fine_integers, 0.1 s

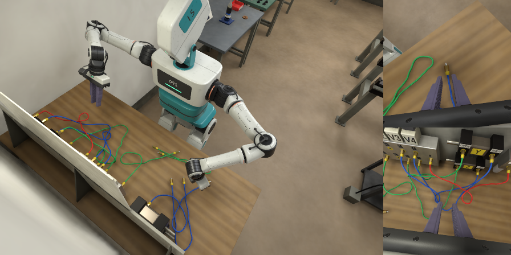R 401 -300 240, 35 0 -94, 0 -100 0, 26. L 361 357 61, -28 16 -95, 49 87 0, 26. Base. Camera 767 444 1095, -51 -26 -82, -56 83 9
40108,-29965,24032,30893,-24,5652,2562,36101,35743,6098,-7125,-27347,-1186,2561,0,0,0

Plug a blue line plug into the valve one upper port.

40105,-29960,24027,30893,-23,5651,2562,35559,36072,5449,-7098,-27362,-1182,2561,20,1,-3
